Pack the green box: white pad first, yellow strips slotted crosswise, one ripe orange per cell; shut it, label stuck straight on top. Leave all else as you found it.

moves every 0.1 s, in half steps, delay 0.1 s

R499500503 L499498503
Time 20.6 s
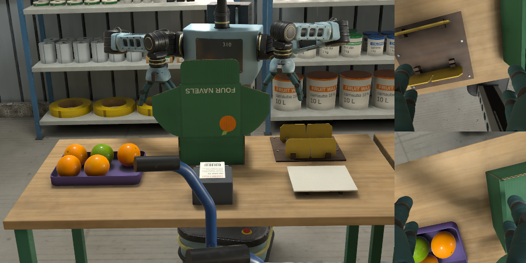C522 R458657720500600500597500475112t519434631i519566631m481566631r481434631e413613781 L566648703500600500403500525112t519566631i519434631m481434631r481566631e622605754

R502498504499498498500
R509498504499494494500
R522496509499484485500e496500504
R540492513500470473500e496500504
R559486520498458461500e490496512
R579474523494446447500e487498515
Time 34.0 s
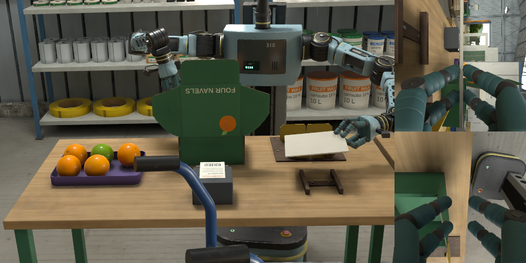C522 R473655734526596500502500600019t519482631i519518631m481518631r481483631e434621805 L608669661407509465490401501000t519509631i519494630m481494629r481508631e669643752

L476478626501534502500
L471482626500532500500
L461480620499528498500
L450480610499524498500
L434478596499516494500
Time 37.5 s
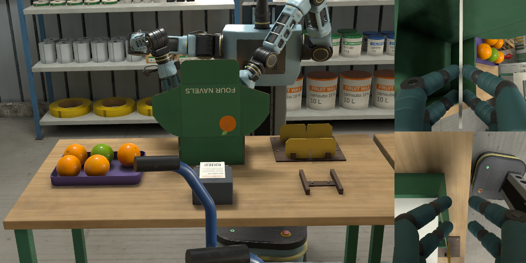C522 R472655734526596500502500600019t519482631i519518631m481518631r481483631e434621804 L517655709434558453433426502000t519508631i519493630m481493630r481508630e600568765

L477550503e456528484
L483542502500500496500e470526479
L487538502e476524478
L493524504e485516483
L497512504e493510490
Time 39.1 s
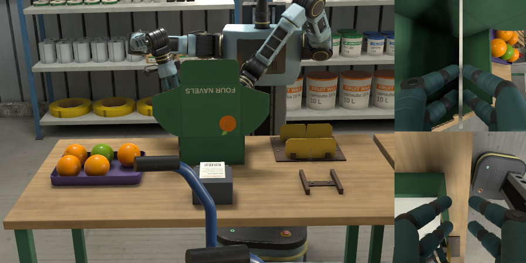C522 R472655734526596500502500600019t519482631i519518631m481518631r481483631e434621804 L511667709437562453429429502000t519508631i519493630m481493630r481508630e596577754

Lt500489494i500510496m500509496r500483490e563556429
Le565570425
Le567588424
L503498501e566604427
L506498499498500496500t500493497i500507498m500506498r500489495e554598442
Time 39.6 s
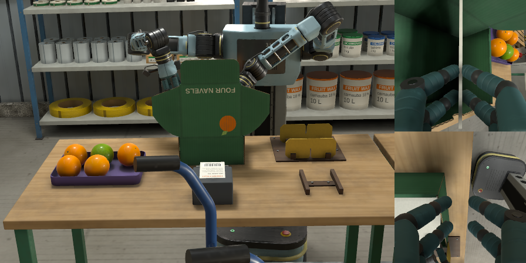C522 R472655734526596500502500600019t519482631i519518631m481518631r481483631e434621805 L511667709437562453429430502000t519508630i519493630m481493630r481508630e609589739

L513498500499500485500t500498500i500502500m500502500r500497499e527550473
L521496501498500474500t500502500i500499500m500499500r500502500
L523494502498502465500t500503500i500497500m500497500r500503500
L523498502499500462500t500507500i500494500m500493500r500506500
L518504500497500459500t500519500i500479499m500480500r500520499
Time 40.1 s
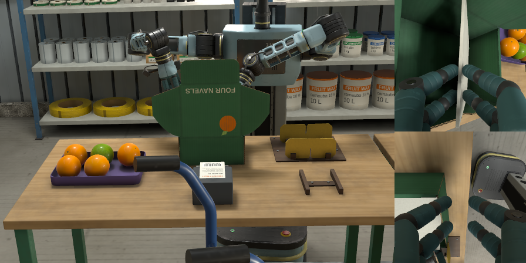C522 R472655734526596500502500600019t519482631i519518631m481518631r481483631e434621805 L515667709447571453419441502005t519511631i519490631m481490630r481511631e614597734

L513512500499500458500t500520500i500479500m500479501r500521500
L510516502498500456500r500515500
L508518503498500456500
L506516504499500458500
L504516503499500462500
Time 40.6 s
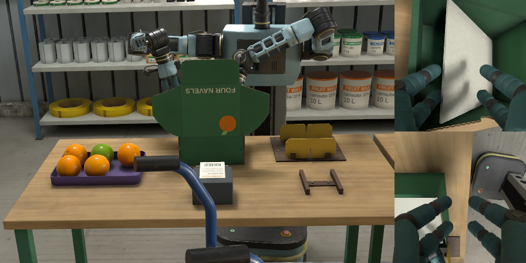C522 R472655734526596500502500600019t519482631i519518631m481518631r481483631e434621804 L517670708472583452405469503046t519531631i519469631m481469631r481531631e604593738

L501516502500500464500r500501500
L501518502499500467500
L499516503498500470500
L499514503500500473500
L499514503499500476500
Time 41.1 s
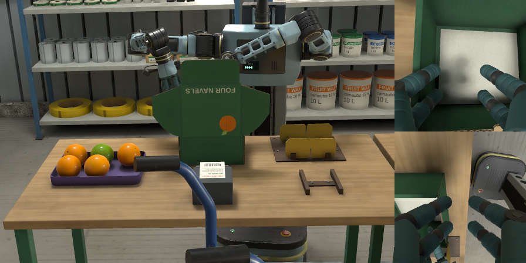C522 R472655734526596500502500600019t519482631i519518631m481518631r481483631e434621804 L518674709493588452400494503047t519532631i519468631m481468631r481532631e593596740

L499512503499500476500
L499510503498500479500e466536499
L499508503498500483500e479540493
Le488534490
hold
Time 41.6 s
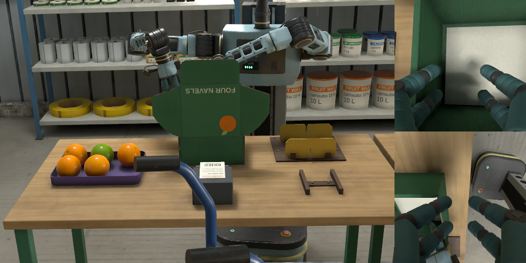C522 R472655734526596500502500600019t519482631i519518631m481518631r481483631e434621804 L517676709507587452401510503047t519532631i519468631m481468631r481532631e586601740

L503500501499500498500
hold
hold
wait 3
L505498502
hold
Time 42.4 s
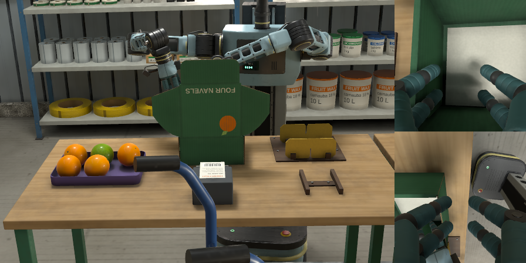C522 R472655734526596500502500600019t519482631i519518631m481518631r481483631e434621804 L517676709508587452401511503047t519532631i519468631m481468631r481532631e585604740

hold
hold
L496466500500484500500
L489436501500470500500
L492418502500464504500
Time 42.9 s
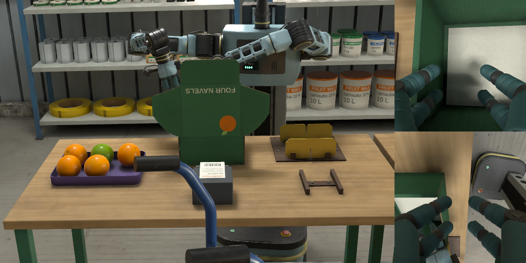C522 R472655734526596500502500600019t519482631i519518631m481518631r481483631e434621804 L518675708510587452401511501047t519532631i519468631m481468631r481532631e585603740

L507420501497470508500
L543436496496486518500
L580450494492502529500e621442473
L612466491490516538500e676442468
L629476494488526544500e709458476
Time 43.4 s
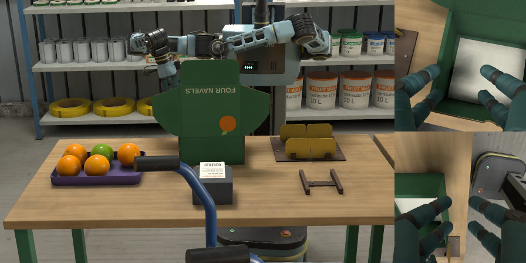C522 R472655734527596500502500600019t519482631i519518631m481518631r481483631e434621804 L522660708510587452401502484047t519532631i519468631m481468631r481532631e592596740

L637484497487532546500e729484493
L640486498488534548500e738514516
L638488498488534548500
L630490500489532546500
L592494501491522531500
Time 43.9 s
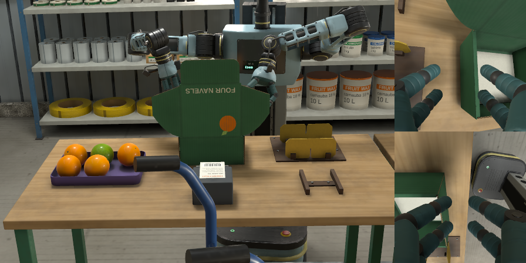C522 R472655734527596500502500600019t519482631i519518631m481518631r481483631e434621805 L548656705470578446405468507047t519532631i519468631m481468631r481532631e639594740

L549496505495512516500
hold
L501500502
L498500501500500500500
hold
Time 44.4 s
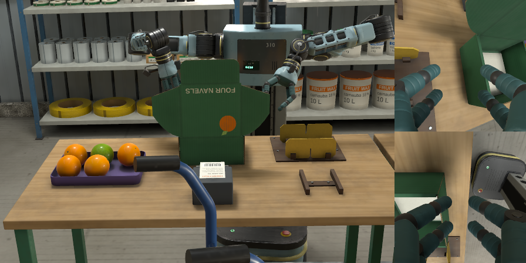C522 R472655734526596500502500600019t519482631i519518631m481518631r481483631e434621805 L559655705454571447412456518047t519532631i519468631m481468631r481532631e659602747

hold
L503498501
L498488492496500506500
L490472476487502515500
L483450457477504525500e512510505
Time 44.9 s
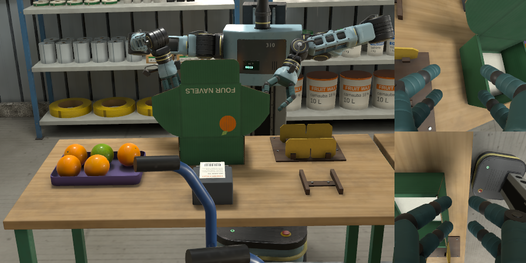C522 R472655734526596500502500600019t519482631i519518631m481518631r481483631e434621805 L559655705453570446412455518047t519532631i519468631m481468631r481532631e659602747

L480428441468508534500e520514508
L480406432458514541500e526520512
L486390431449520546500e532528515
L498380438442528545500e535532521
L513384454437536536500e539538525
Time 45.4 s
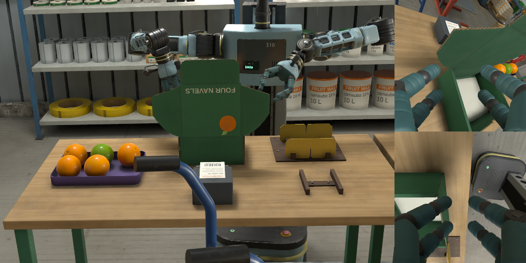C522 R472655734526596500502500600019t519482631i519518631m481518631r481483631e434621805 L554639692435543437427442536047t519532631i519468631m481468631r481532631e663605749

L528404471436542523500e540544527
L544438485438544506500e543542532
L559482497444546486500e538544532
L575530503452544466500e538544537
L594578500463538447500e538544539
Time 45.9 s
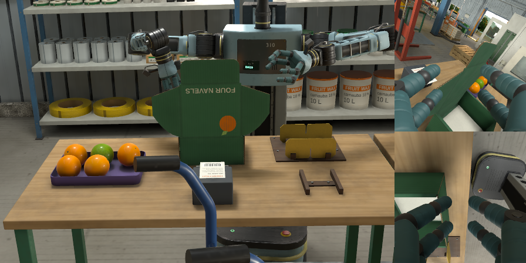C522 R472655734526596500502500600019t519482631i519518631m481518631r481483631e434621805 L559620686414506450452458577048t519532631i519468631m481468631r481532631e671612755

L614614492476528434500e533540539
L633638485487518424500e528532538
L651650481498506420500e526530538
L660646481505498421500
L661630482511490428500
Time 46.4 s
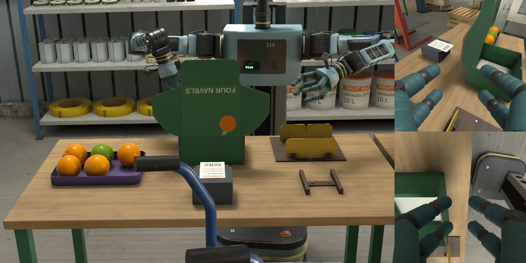C522 R472655734526596500502500600019t519482631i519518631m481518631r481483631e434621805 L583643684415538464459494591048t519532631i519468631m481468631r481532631e678621763

L647606489513488436500
L622580493513486449500
L588552497509488464500
L549528500505492479500
L523512502
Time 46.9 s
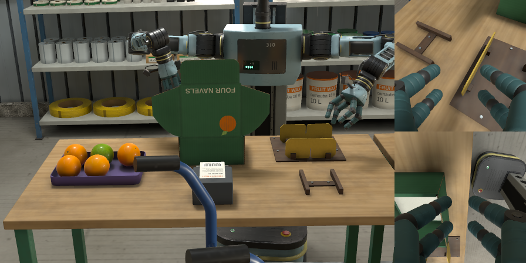C522 R473655734526596500502500600019t519482631i519518631m481518631r481483631e434621805 L612665681441572463452506588048t519532631i519468631m481468631r481532631e681624769

hold
L501500502501500497500
hold
hold
R547504495t500501500i500499500m500499500r500501500 L496504500505522493500t500493500i500507500m500507500r500493500
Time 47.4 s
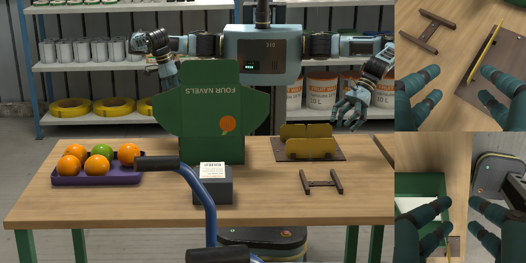C522 R473655734526596500502500600019t519482631i519518631m481518631r481483631e434621805 L615667681445575463451507587048t519532631i519468631m481468631r481532631e681624769

R589508487 L491512500511542486500t500488500i500512500m500512500r500488500
R624512481 L487516497513558480500t500488500i500511500m500512500r500488500
R634512478 L485518496514562479500t500498500i500503500m500504499r500497500
R638512481e531478415 L484516499513560482500t500495499i500508498m500509497r500492498
R638512481e539474412 L486512503512552483500t500499500i500501500m500502500r500499500
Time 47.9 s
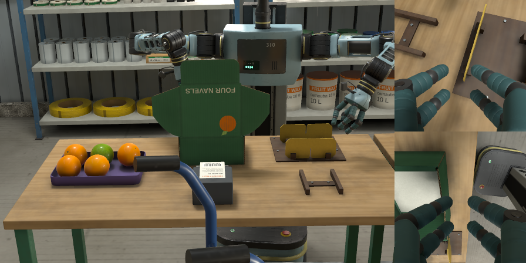C522 R490657731526597500501500600018t519483631i519517631m481517631r481483631e436619795 L613670681445582484478504597026t519520631i519478631m481479631r481521631e676621759

R636512481e547474410 L490506503508536489500t500495499i500507499m500507499r500493499
R636514481499502498500e559480403 L495502503504518494500t500499501i500501501m500499501r500500501
R638514481e568482403 Lt500497499i500504499m500504499r500496499
R638512481e576482406 Lt500501501i500498501m500498501r500502501
R638512481499500498500e583482412 Li500499501
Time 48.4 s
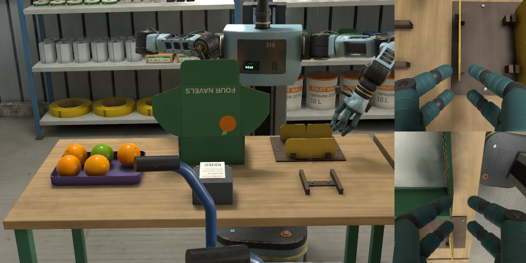C522 R518660726525597500502499600017t519483631i519517631m481517631r481483631e446614775 L612672682450587502503499600018t519517631i519483630m481484630r481517630e670619751

R637512479 Lr500502501
R637514479
R637514479
R638512481e614494437
R635512480e618496446
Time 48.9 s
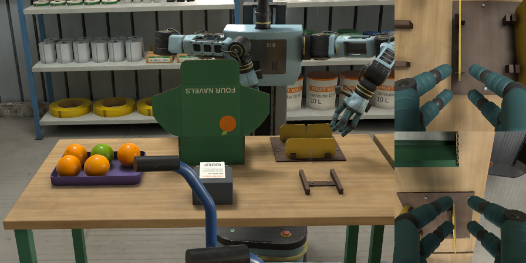C522 R547663721525597501502499600017t519483631i519517631m481517631r481483631e466611757 L612672681450587502503500600020t519518631i519482631m481483631r481518631e670619751

R627514481e616502455
R615520483e608508466
R586540488
R556554492
R530546496
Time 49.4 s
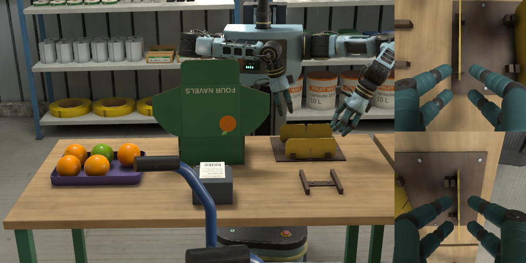C522 R573667717525597501502499600017t519483631i519517631m481517631r481483631e489612748 L612672681450587502502500600020t519518631i519482631m481483631r481518631e670619751

hold
hold
hold
R499500503500500500500
hold
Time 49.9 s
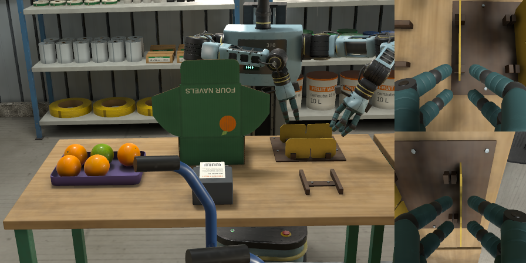C522 R577673717526597500502499600017t519483631i519517631m481517631r481483631e492615747 L612672682450587502503500600020t519518631i519482631m481483631r481518631e670619751

hold
hold
hold
R496498502 L496498502
L495498503
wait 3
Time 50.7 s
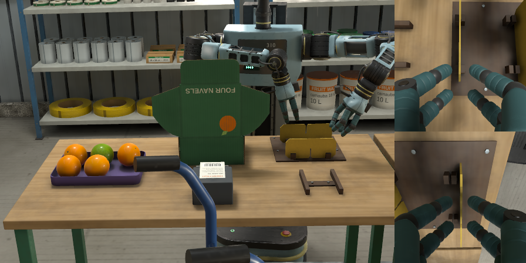C522 R577673716526597500502499600017t519483631i519517631m481517631r481483631e492615747 L611672681450587502503500600020t519518631i519482631m481483631r481518631e670619751

hold
R494510505
R488522508498500501500
R490530507
R497534504
R504534503
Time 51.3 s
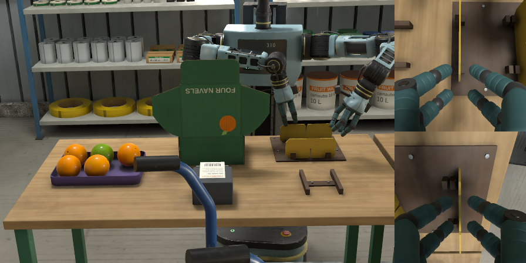C522 R576677717526597500502500600017t519483631i519517631m481517631r481483631e491616747 L611672682450587502503500600020t519518631i519482631m481483631r481518631e670619751

R504534503
R504532503
R499528503e504510498
R499518503e504500500
Re500502500
